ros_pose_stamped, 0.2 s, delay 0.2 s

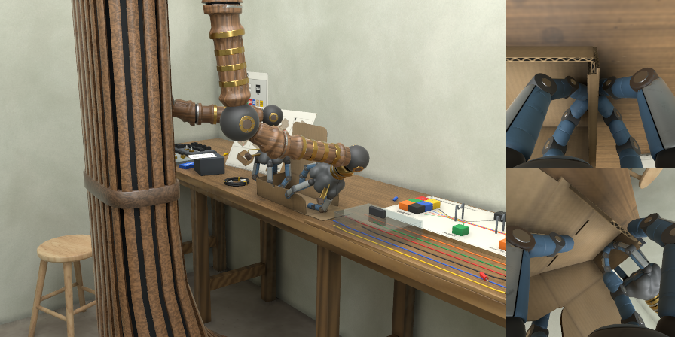R 492 -64 51, -6 81 -58, 3 58 81, 67, tips 0 -45 177, 75 3 179, 0 42 179, -96 -4 180. L 489 150 16, 1 0 -100, -73 68 0, 16, tips 0 21 173, 13 -2 170, 1 -15 171, -18 4 172. Base. Camera -650 -1582 594, 51 83 -23, 85 -52 -1
right_pose: {position: {x: 0.4920, y: -0.0638, z: 0.0513}, orientation: {x: 0.001, y: -0.889, z: -0.457, w: 0.032}}
right_gripper: {position: 0.0668}
right_thumb: {thumb_x: 0.0000, thumb_y: -0.0446, thumb_z: 0.1766}
right_index: {index_x: 0.0751, index_y: 0.0030, index_z: 0.1789}
right_middle: {middle_x: -0.0003, middle_y: 0.0418, middle_z: 0.1790}
right_ring: {ring_x: -0.0961, ring_y: -0.0040, ring_z: 0.1796}
left_pose: {position: {x: 0.4893, y: 0.1498, z: 0.0160}, orientation: {x: -0.400, y: 0.916, z: 0.000, w: 0.003}}
left_gripper: {position: 0.0161}
left_thumb: {thumb_x: 0.0000, thumb_y: 0.0211, thumb_z: 0.1734}
left_index: {index_x: 0.0132, index_y: -0.0019, index_z: 0.1700}
left_middle: {middle_x: 0.0010, middle_y: -0.0146, middle_z: 0.1708}
left_ring: {ring_x: -0.0177, ring_y: 0.0038, ring_z: 0.1725}
base: {forward: 0.0000, left: 0.0000, turn_left: 0.000}

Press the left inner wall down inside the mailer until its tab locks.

right_pose: {position: {x: 0.4940, y: -0.0620, z: 0.0443}, orientation: {x: 0.001, y: -0.886, z: -0.462, w: 0.030}}
right_gripper: {position: 0.0922}
right_thumb: {thumb_x: 0.0000, thumb_y: -0.0698, thumb_z: 0.1819}
right_index: {index_x: 0.0695, index_y: 0.0031, index_z: 0.1784}
right_middle: {middle_x: -0.0003, middle_y: 0.0419, middle_z: 0.1790}
right_ring: {ring_x: -0.0959, ring_y: -0.0041, ring_z: 0.1797}
left_pose: {position: {x: 0.4899, y: 0.1480, z: 0.0157}, orientation: {x: -0.400, y: 0.917, z: -0.001, w: 0.003}}
left_gripper: {position: 0.0148}
left_thumb: {thumb_x: 0.0000, thumb_y: 0.0181, thumb_z: 0.1724}
left_index: {index_x: 0.0112, index_y: 0.0001, index_z: 0.1700}
left_middle: {middle_x: 0.0000, middle_y: -0.0106, middle_z: 0.1698}
left_ring: {ring_x: -0.0107, ring_y: -0.0002, ring_z: 0.1695}
base: {forward: 0.0001, left: -0.0001, turn_left: 0.000}
